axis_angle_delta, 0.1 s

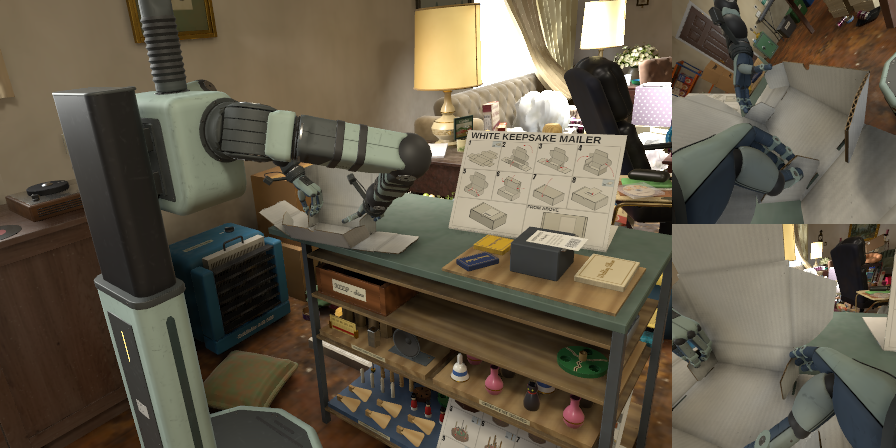R 521 -59 793, -10 78 -61, 99 3 -13, 81, tips 13 -23 96, 20 103 96, 3 103 97, -11 103 95. L 532 138 773, 7 2 -100, -11 99 1, 1, tips 14 -28 104, 19 -43 104, 2 -41 104, -10 -39 102. Base. Camera -503 -949 1283, 68 65 -35, 66 -74 -9

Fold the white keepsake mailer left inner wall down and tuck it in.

right position: -0.2 -0.2 -0.9; rotation: -0.24 0.97 -0.05 2.5; thumb: -0.1 0.0 0.0; index: -1.4 -0.3 0.0; middle: 0.0 0.0 0.0; ring: 0.0 0.0 0.0
left position: 0.1 0.0 -0.1; rotation: -0.98 0.19 0.02 0.1; gripper: 1.0; thumb: 0.0 0.5 -0.1; index: 0.0 -0.6 0.0; middle: 0.0 -0.7 0.0; ring: 0.0 -0.7 0.0
base: 0.0 0.0 0.0
